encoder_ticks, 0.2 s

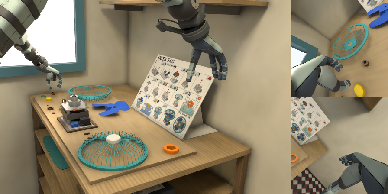R joints 144 -10 -35 79 -40 -25 18, 620 -261 312, 0 0 -100, 100 0 0, 81, tips 13 -10 103, 18 89 104, 3 90 105, -11 90 102. L joints 137 44 -44 82 -28 -6 -25, 439 624 85, 2 0 -100, -94 -34 -2, 37, tips 13 -15 105, 20 -65 105, 5 -65 105, -8 -34 55. Torso joints 702. Base. Camera 122 -782 469, 50 81 -30, 86 -52 4
3681,1934,1654,2949,1590,1769,2250,81,13,-10,103,18,89,104,3,90,105,-11,90,102,3607,2550,1548,2983,1727,1980,1760,37,13,-15,105,20,-65,105,5,-65,105,-8,-34,55,702,0,0,2048

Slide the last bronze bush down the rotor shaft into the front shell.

3681,1934,1653,2949,1590,1768,2250,81,13,-10,103,18,89,104,3,90,105,-11,90,102,3542,2618,1599,2826,1756,1919,1817,35,13,-17,104,20,-62,105,5,-64,105,-8,-34,55,702,0,0,2048
